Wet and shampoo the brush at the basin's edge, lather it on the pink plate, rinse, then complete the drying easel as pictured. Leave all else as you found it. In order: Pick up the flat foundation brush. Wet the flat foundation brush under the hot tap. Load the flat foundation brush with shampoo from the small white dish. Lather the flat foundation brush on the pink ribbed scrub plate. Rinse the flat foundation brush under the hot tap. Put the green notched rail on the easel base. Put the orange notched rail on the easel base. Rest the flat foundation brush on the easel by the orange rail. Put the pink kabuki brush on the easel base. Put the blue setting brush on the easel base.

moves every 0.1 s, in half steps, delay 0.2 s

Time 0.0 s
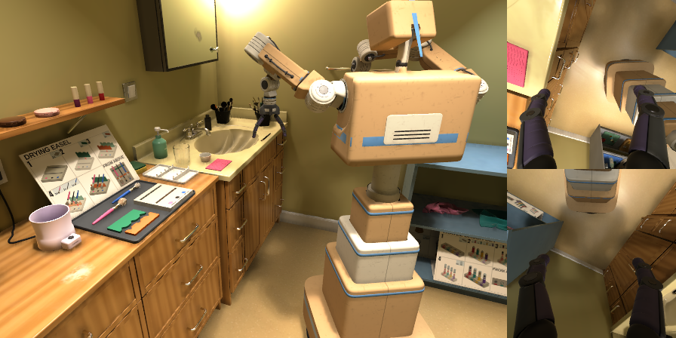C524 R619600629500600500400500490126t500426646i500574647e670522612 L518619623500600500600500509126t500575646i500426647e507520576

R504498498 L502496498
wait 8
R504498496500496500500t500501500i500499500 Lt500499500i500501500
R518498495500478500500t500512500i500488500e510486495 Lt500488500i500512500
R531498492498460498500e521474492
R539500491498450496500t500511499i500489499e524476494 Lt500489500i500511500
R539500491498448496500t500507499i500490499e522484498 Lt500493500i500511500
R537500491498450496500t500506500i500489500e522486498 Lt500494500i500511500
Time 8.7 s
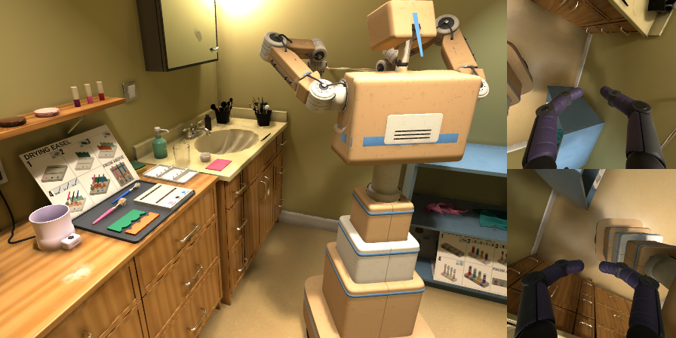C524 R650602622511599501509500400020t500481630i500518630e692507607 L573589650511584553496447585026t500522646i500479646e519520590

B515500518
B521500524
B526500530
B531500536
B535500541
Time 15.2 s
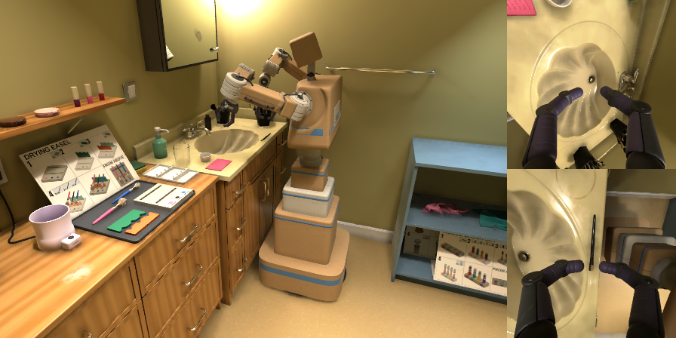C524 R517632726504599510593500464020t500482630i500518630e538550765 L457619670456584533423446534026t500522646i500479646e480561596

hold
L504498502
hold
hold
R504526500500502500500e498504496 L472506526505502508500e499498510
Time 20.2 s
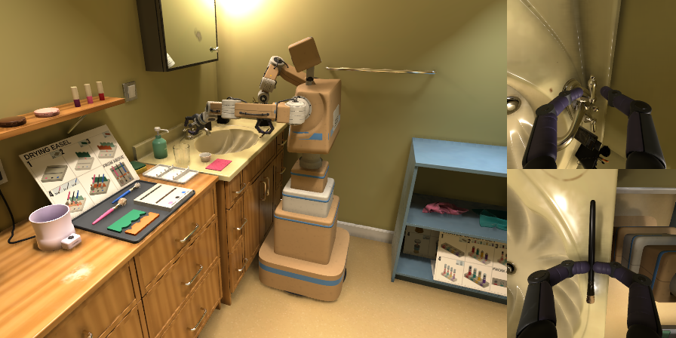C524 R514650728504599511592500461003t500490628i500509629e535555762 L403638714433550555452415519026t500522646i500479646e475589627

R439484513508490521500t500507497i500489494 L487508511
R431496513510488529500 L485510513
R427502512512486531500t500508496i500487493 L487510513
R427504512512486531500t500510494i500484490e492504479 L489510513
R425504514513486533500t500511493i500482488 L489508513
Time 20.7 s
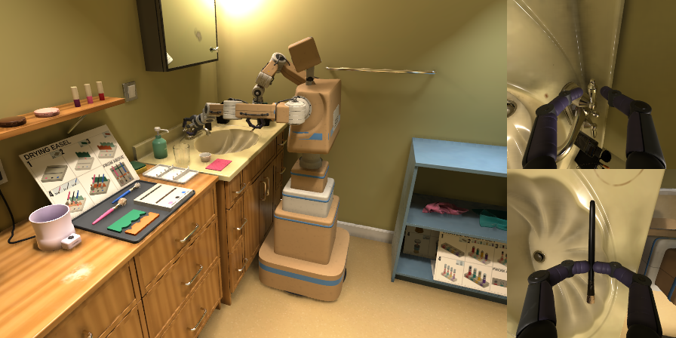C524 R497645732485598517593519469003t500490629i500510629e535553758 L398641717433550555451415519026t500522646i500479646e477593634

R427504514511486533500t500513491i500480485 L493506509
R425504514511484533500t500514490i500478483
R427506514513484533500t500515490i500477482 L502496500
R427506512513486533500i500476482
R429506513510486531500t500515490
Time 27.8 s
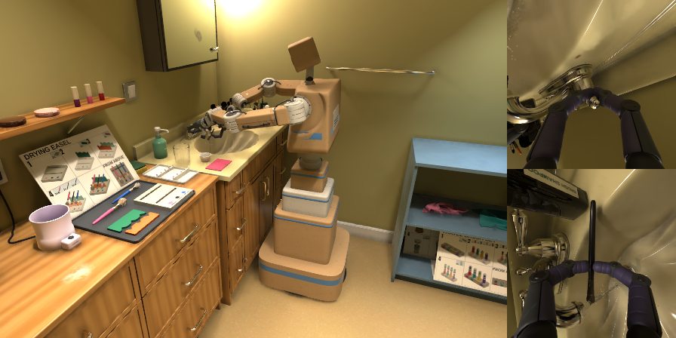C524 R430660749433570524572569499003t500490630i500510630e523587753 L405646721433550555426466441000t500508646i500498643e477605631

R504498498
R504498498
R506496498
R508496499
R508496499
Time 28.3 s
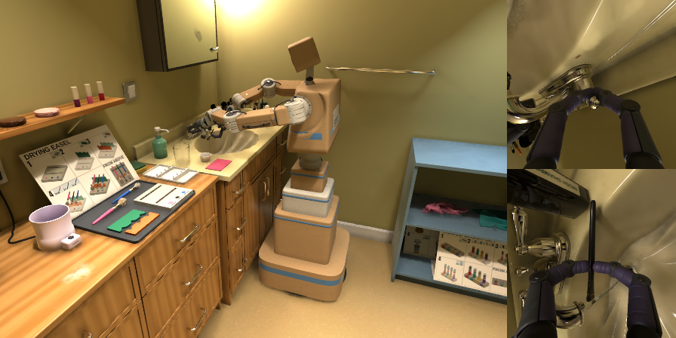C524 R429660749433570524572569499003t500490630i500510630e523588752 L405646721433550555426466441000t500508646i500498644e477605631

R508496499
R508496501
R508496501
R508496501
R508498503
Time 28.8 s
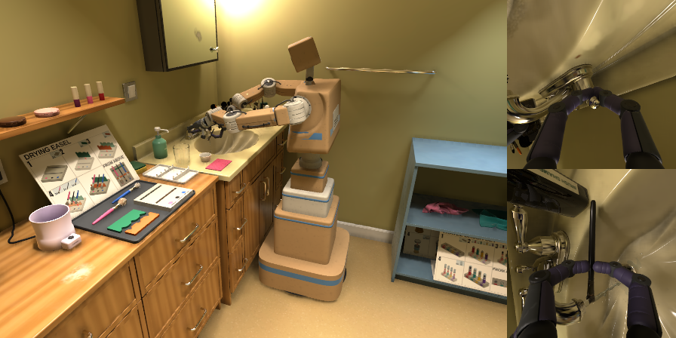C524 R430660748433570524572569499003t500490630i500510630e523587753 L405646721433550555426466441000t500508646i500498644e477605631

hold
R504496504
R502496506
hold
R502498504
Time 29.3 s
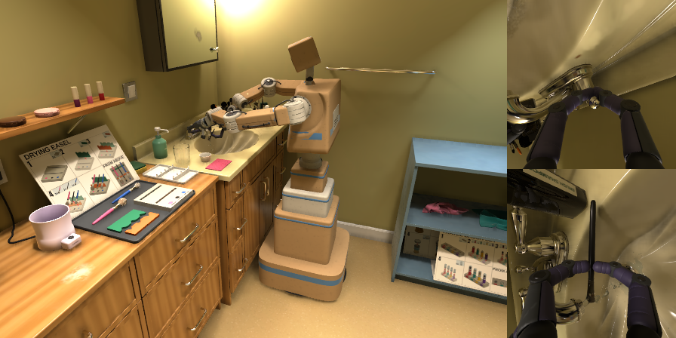C524 R430660749433570524572569499003t500490630i500510630e523587753 L405646721433550555426466441000t500508646i500498643e477605631

hold
hold
hold
L512490501
L512484499t500478487i500524484
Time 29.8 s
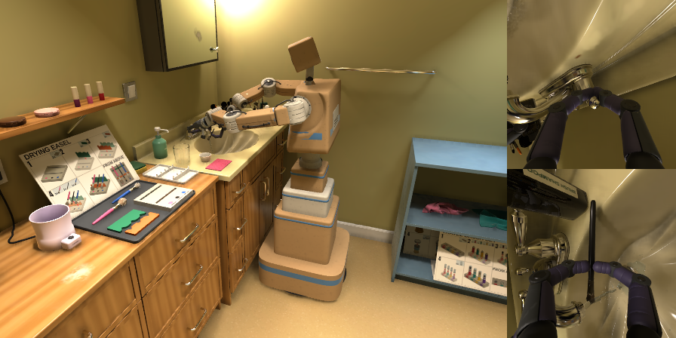C524 R430660749433570524572569499003t500490630i500510630e523587753 L405646721433550555426466441000t500508646i500498643e477605631

L512480497t500494495i500505496
L512476495t500508500i500487502
L512472493t500511501i500483503
L508472493t500511501i500484502
L495484486t500507500i500490501
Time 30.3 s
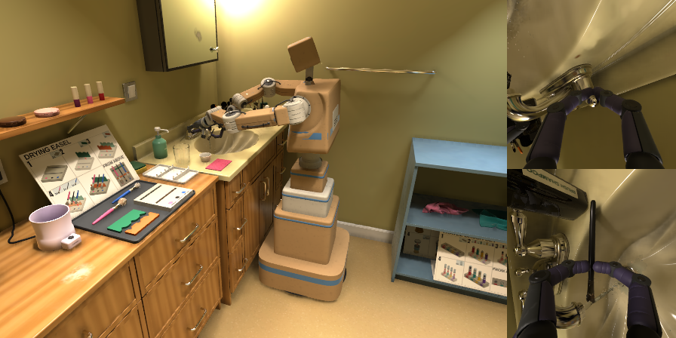C524 R430660749433570524572569499003t500490630i500510630e523587753 L406644720434551555426466442005t500512645i500491645e477604628

L483494481t500502500i500496500
R504498500 L479496484i500501500
R506496500 L475496484
R512492497 L471496484t500499500i500511498
R520492494 L471492488i500515497
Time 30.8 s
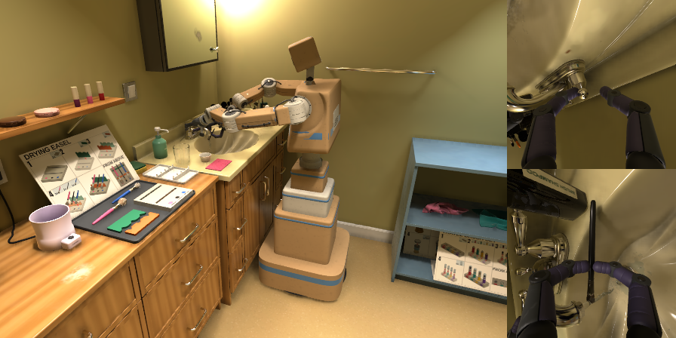C524 R431660749433570524572569499003t500490630i500510630e524587753 L404641717434550556426466442034t500520646i500470648e476603627

R527490492 L473488494i500518496
R533488487 L474486496i500520495
R537488487 L476486496i500522495
R537490487 L480484498i500524494
R523492492t500508495i500485489 L488484497i500524494
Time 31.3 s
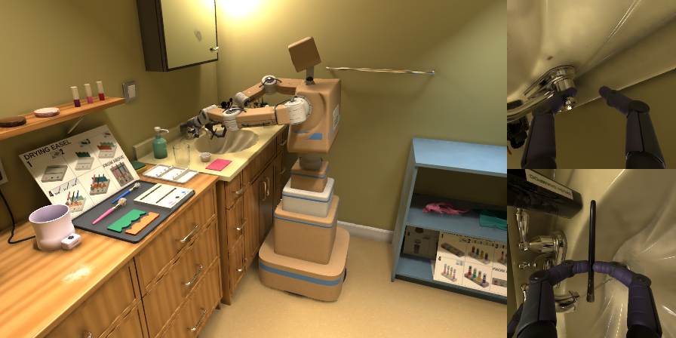C524 R436658747433570524572569499003t500490630i500510630e525583758 L397643715434551555426465443033t500520646i500470648e477602631

Rt500510494i500482487 L494482496i500524493
Rt500506497i500487491 Li500524493
Li500524493
Li500523493
Li500523493
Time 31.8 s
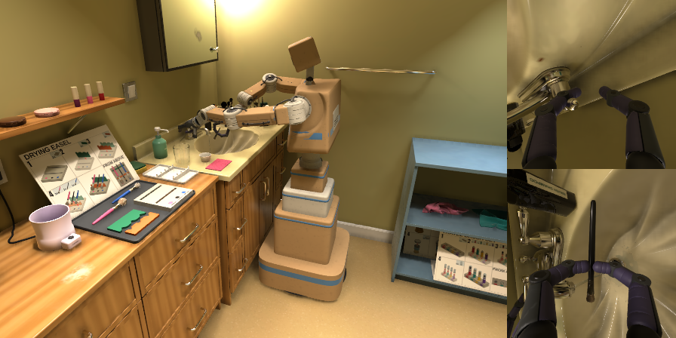C524 R440658746433570524572569499003t500490630i500510630e525582759 L395643716434551555426465443026t500520646i500477647e478602633

R504496498
R504496496
Li500522493
R502498498
hold
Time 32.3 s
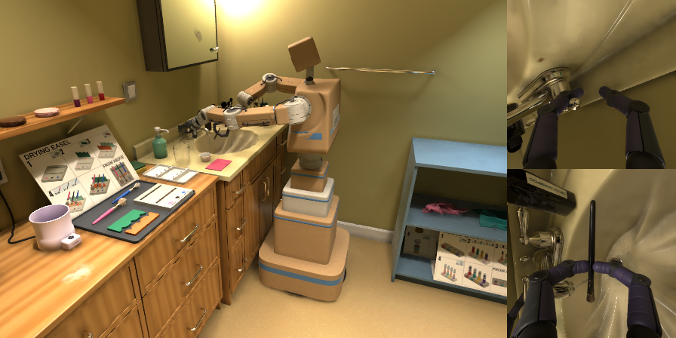C524 R440658745433570524572569499003t500490630i500509630e525581759 L395643716434551555426465443023t500520646i500480647e478602633

Li500521492
hold
hold
hold
hold
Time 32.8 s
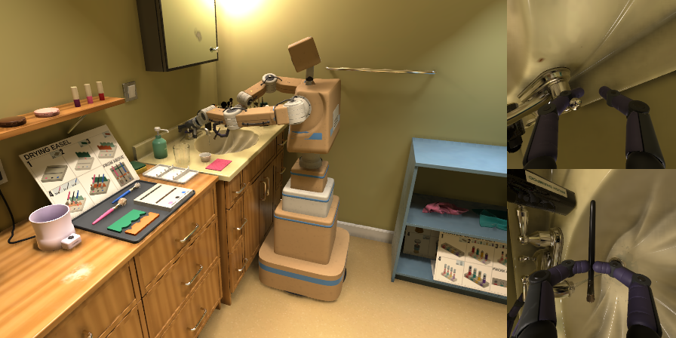C524 R440658745433570524572569499003t500490630i500509630e525582759 L395643716434551555426465443022t500520646i500481646e478602633

hold
hold
hold
Li500520493
hold
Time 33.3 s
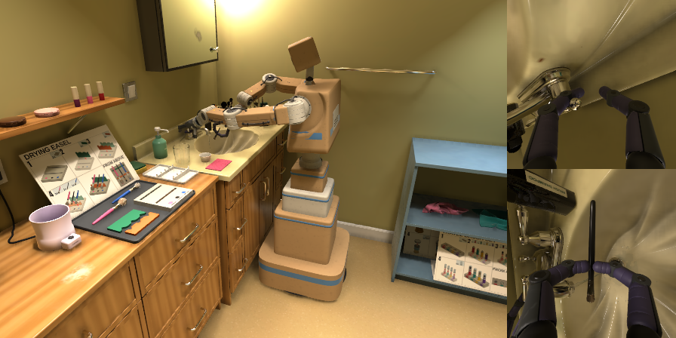C524 R440658745433570524572569499003t500490630i500509630e525582759 L395643716434551555426465443022t500520646i500481646e478602633

hold
Li500519493
hold
hold
hold
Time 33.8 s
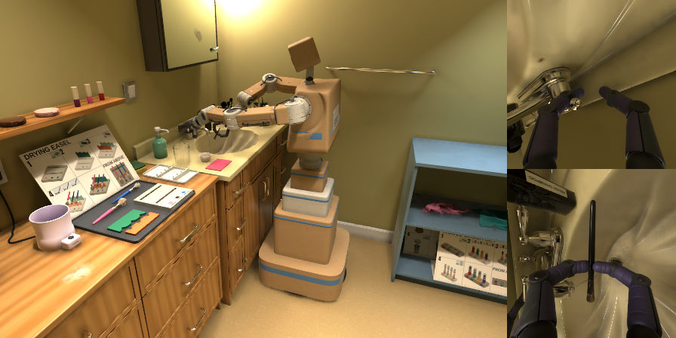C524 R440658745433570524572569499003t500490630i500509630e525582759 L395643716434551555426465443022t500520646i500481646e478602633

hold
hold
hold
hold
hold
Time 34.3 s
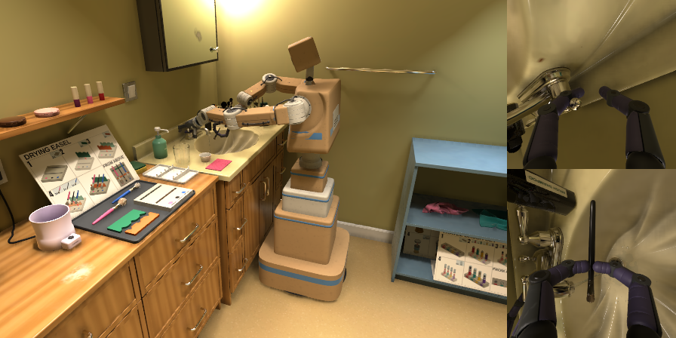C524 R440658745433570524572569499003t500490630i500509630e525582759 L395643716434551555426465443022t500520646i500481646e478602633

hold
Li500518493
hold
hold
hold
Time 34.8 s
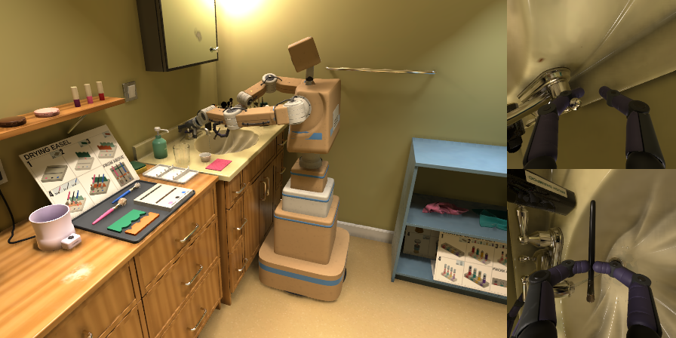C524 R440658745433570524572569499003t500490630i500509630e525582759 L395643716434551555426465443022t500520646i500481646e478602633

hold
hold
hold
hold
Li500518494
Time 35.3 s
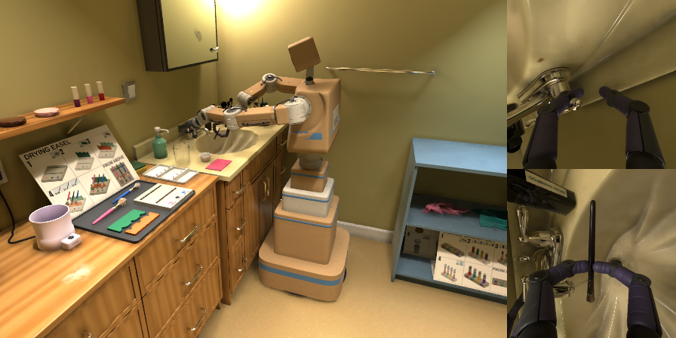C524 R440658745433570524572569499003t500490630i500509630e525582759 L395643716434551555426465443023t500520646i500481646e478602633

hold
hold
L506490494
L515502493
L528502494
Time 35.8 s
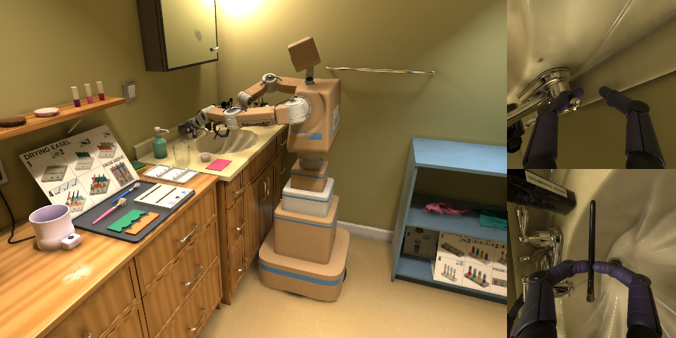C524 R440658745433570524572569499003t500490630i500509630e525582759 L395643716433551555426465443023t500520646i500481646e478602633

L534494497i500510496
L536490503i500504499e495498488
L537486509i500499500
L531482512i500494502
L525476514i500491503
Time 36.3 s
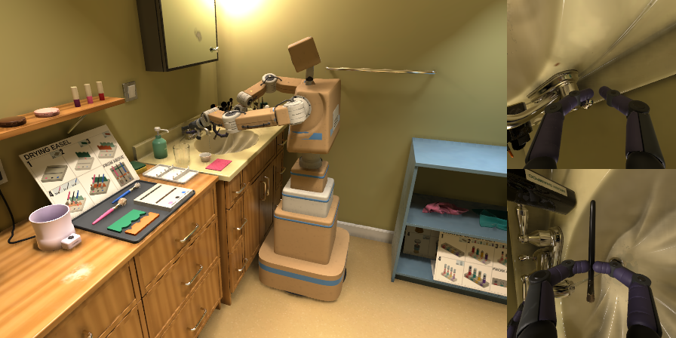C524 R440658745433570524572569499003t500490630i500509630e525582759 L401645715433550554427466441007t500520646i500497642e476604626

R504496502 L513476509i500490503
L506482504i500491502
L500488498t500497499i500493502
L491492493t500497499i500495502
L485496489t500499499i500497501
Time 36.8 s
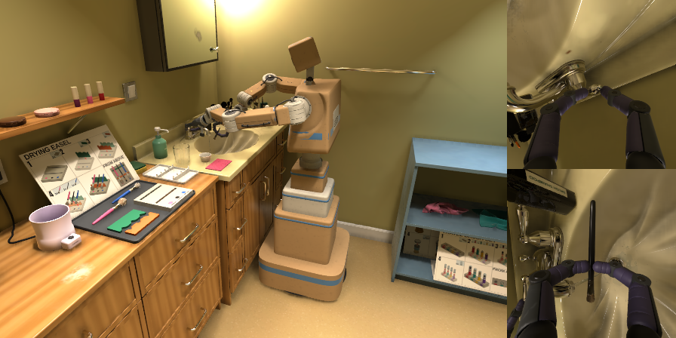C524 R440658745433570524572569499003t500490630i500509630e525582759 L405640717433550555426466442020t500521647i500485645e476602626

L481496489
L477496492t500501500
L475496492
L473496494i500508499
L474494496i500512498
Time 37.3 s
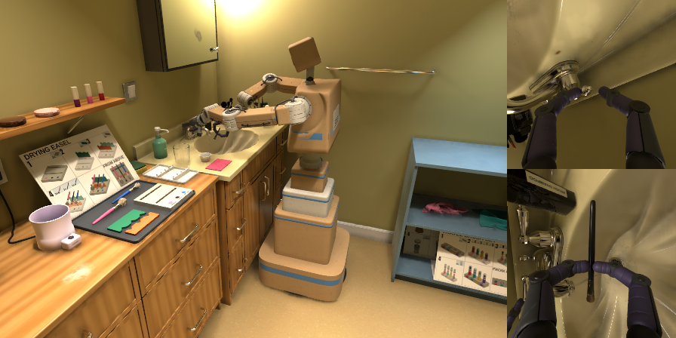C524 R440658745433570524572569499003t500490630i500509630e525582759 L400640715434551556426466442030t500519646i500473648e476601628

L478494498i500514498
L482494499i500515497
Li500516497
Li500517496
Li500519496
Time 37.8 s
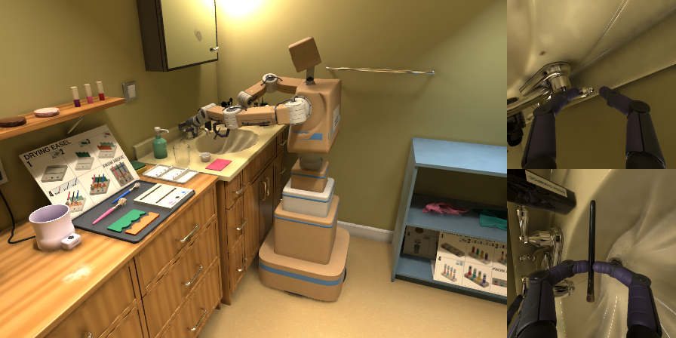C524 R440658745433570524572569499003t500490630i500509630e525582759 L396641715434551556425466443030t500520646i500473648e477600632

Li500520496
Li500521495
Li500521495
Li500522494
Li500523494
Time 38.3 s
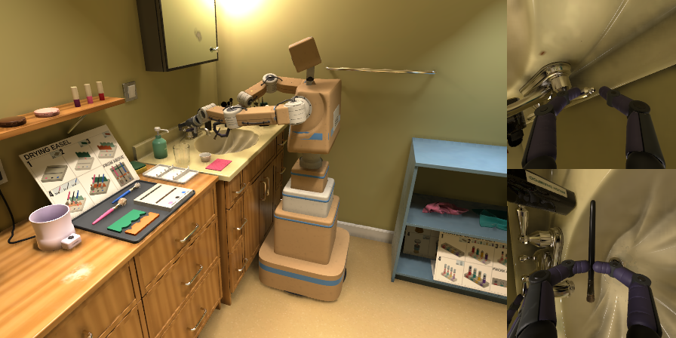C524 R440658745433570524572569499003t500490630i500509630e525582759 L396641716435551556425466443028t500520646i500475648e477600632

Li500523493
R504494498 L493490492t500496500i500514496
R525472490 L510476479i500506498
R549446482502498500500 L535462463502496500500t500496500i500504499
R551434486512494499500t500507496i500486490e512444503 L566452465506498494500t500496498i500512496
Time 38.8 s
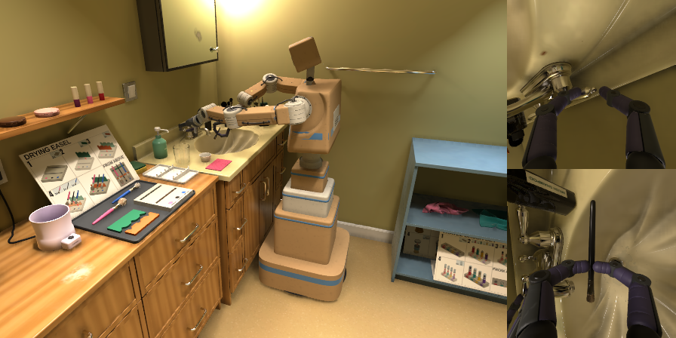C524 R441657745433570524572569499003t500490630i500509630e525580760 L396641715435551556425466443025t500518646i500476648e476600629

R540440495522488496500t500509495i500484488 L586462473505498486500t500495498i500511497
R527446508532482494500t500511494i500481486 L597466483504498480500t500495498i500511497
R517452517539480491500t500512493i500479484 L604470490506498473500t500502501i500499501
R513454519541478491500 L608470494508498471500t500493498i500510496e497482490
R513454519542476493500t500508495i500484488 L608470492506500471500t500503502i500496503e498480498
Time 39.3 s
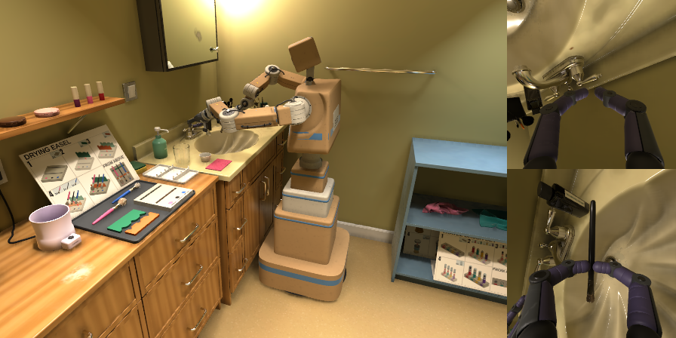C524 R451642744432567529573565520003t500491630i500510630e528566759 L416631708439556556423477440005t500511644i500490644e474599614

R515452519544476493500t500506497i500487491 L612470491506500471500t500497499i500506498e498478504
R515454519544478493500 L610470494506500471500t500505502i500493503e498460504
R514454521544476493500 L610470492506498469500i500495502e498440498
R511456519540478493500 L608472492506498469500e500432494
R509470513526486496500 L610472492506500469500e503428492
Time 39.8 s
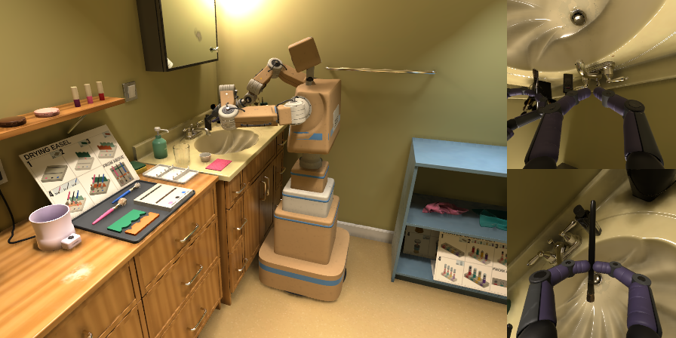C524 R454630749429559539568544559003t500490630i500510630e532557755 L445624706454565561421502438005t500512645i500490645e473590613

L608472490506500471500e509424489
R502496502502500500500 L610472492506500471500e513422487
R504500500 L610474492506500469500e517428491
L610472492506500469500e518440495
L606474492506500471500e512464501
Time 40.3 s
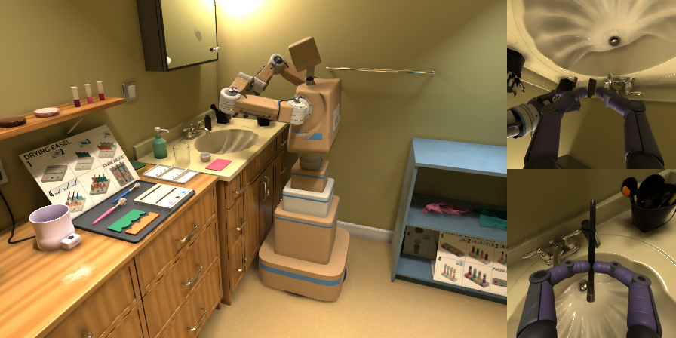C524 R455625752427554542564531571003t500490630i500510630e533554754 L474617703470570565426526438012t500514646i500486647e476569610

L568484495503500482500
L528492498
hold
hold
hold
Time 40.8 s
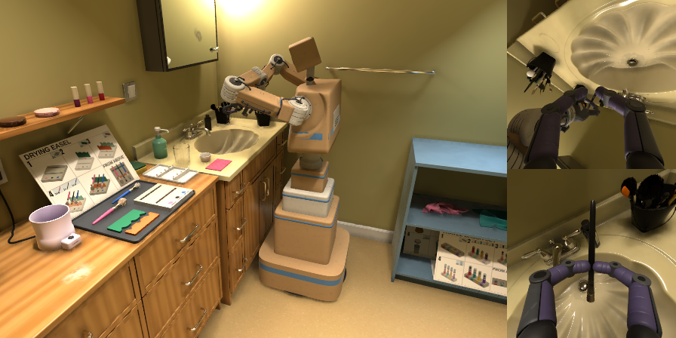C524 R455625752427554542564531570003t500490630i500510630e533554754 L492613702481572567432539438012t500514646i500486647e478564611

hold
L502498502
R502496502 L500498504
hold
hold
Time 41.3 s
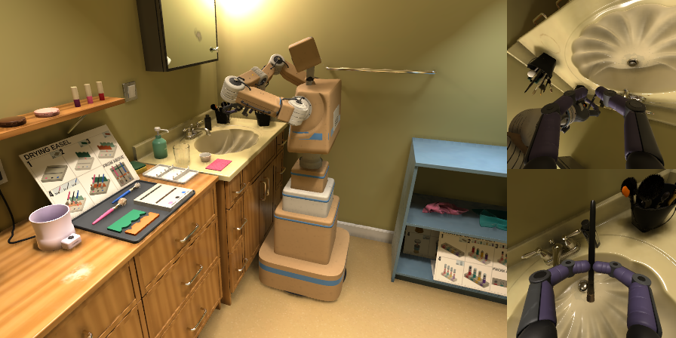C524 R455625752427554542564531570003t500490630i500510630e533554754 L492613702481572567432539438012t500514646i500486647e478564611

hold
B499503503
B497513515
B493527530
B489539543
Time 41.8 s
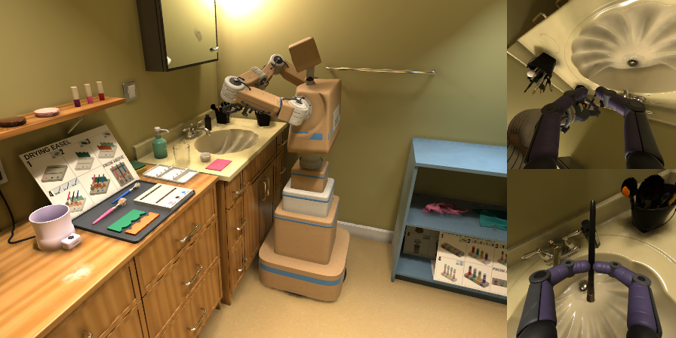C524 R454626750427554541563532571003t500490630i500510630e531554751 L491613701481572566432539438012t500514646i500486647e479564607

B487544549
B488543548
B490536541
L502498506 B494523526
B498512513
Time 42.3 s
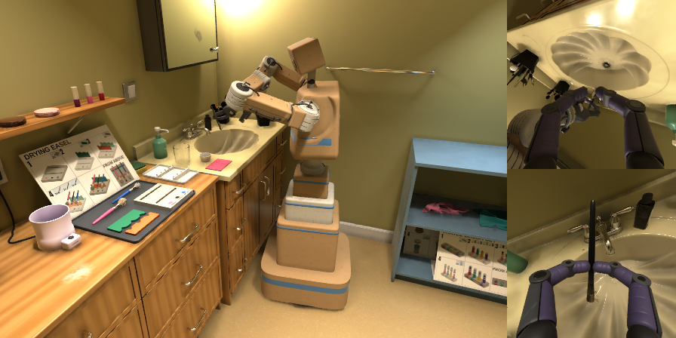C524 R442625706421554529551531580003t500490630i500510630e518554720 L487613663470572563443540428012t500514646i500486647e490564569

B501514516
B503527530
R501496486 B504540544
B505546552
B505545551
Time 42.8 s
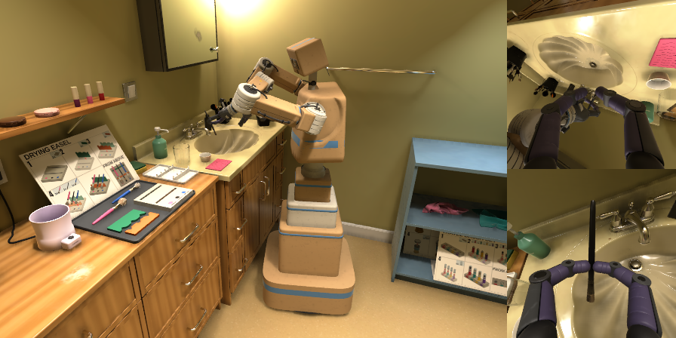C524 R436626683419555521543532585003t500490630i500510630e509554701 L484613645464572559450539422012t500514646i500486647e496564547

B505537541
B503522525
hold
hold
L502498504500500500500
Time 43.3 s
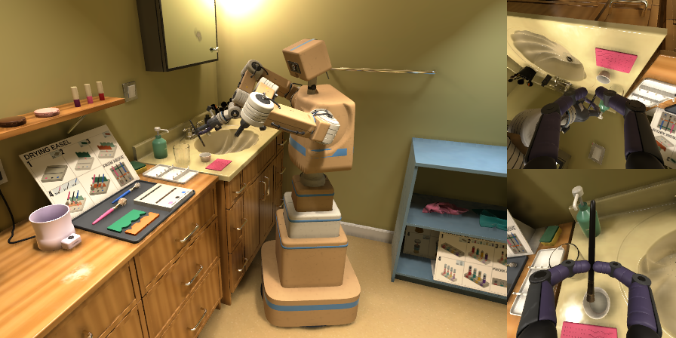C524 R427625643417554510531531590003t500490630i500510630e498554678 L481613611456572554462540417012t500514646i500486647e505563524

hold
hold
hold
hold
R502524506
